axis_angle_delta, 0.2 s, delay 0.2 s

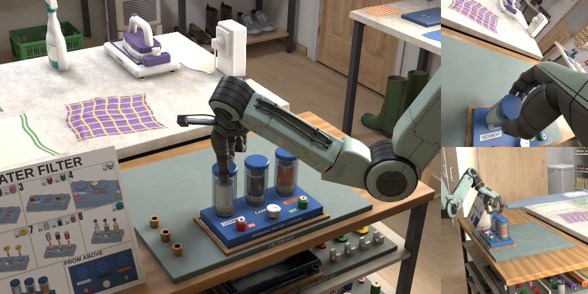R 495 332 179, -1 -1 -100, 84 -55 0, 50, tips 19 22 149, 31 91 150, 8 90 150, -13 51 67. Base. Camera -564 955 927, 75 -44 -49, -50 -87 0

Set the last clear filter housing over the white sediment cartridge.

position: -0.1 0.1 0.0; rotation: 0.16 -0.18 0.97 0.3; gripper: 5.4; thumb: 0.1 -0.2 0.0; index: 0.0 0.3 0.0; middle: 0.0 0.2 0.0; ring: 0.0 -0.1 0.1
base: 0.0 0.0 0.0
